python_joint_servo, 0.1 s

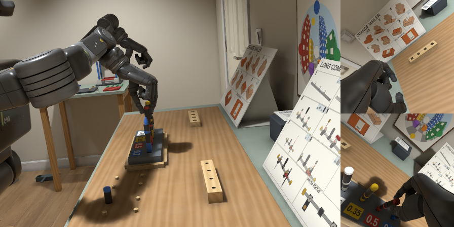R joints 105 25 -83 108 65 -93 81, 494 -29 152, 0 0 -100, 100 0 0, 4, tips 15 34 125, 16 60 126, 7 45 65, -10 42 57, -22 41 52. L joints 98 82 -61 109 84 -86 26, 444 418 214, 0 0 -100, -100 0 0, 15, tips 17 -26 107, 17 -68 108, 6 -43 74, -9 -40 66, -21 -39 59. Torso joints 231. Base. Camera 581 -996 371, -2 97 -24, 100 0 -10
right.servo_j([1.841, 0.429, -1.444, 1.880, 1.134, -1.623, 1.411])
right.gripper.move(0.004)
right.move_thumb(0.015, 0.034, 0.125)
right.move_index(0.016, 0.060, 0.126)
right.move_middle(0.007, 0.045, 0.065)
right.move_ring(-0.010, 0.042, 0.057)
right.move_little(-0.022, 0.041, 0.052)
left.servo_j([1.707, 1.431, -1.060, 1.899, 1.465, -1.504, 0.449])
left.gripper.move(0.015)
left.move_thumb(0.017, -0.026, 0.107)
left.move_index(0.017, -0.068, 0.108)
left.move_middle(0.006, -0.043, 0.074)
left.move_ring(-0.009, -0.040, 0.066)
left.move_little(-0.021, -0.039, 0.059)
torso.move(0.231)
base.move(0.000, 0.000, 0.000)

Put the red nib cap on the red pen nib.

right.gripper.move(0.001)
right.move_thumb(0.014, 0.034, 0.125)
right.move_index(0.016, 0.059, 0.126)
right.move_little(-0.021, 0.041, 0.052)
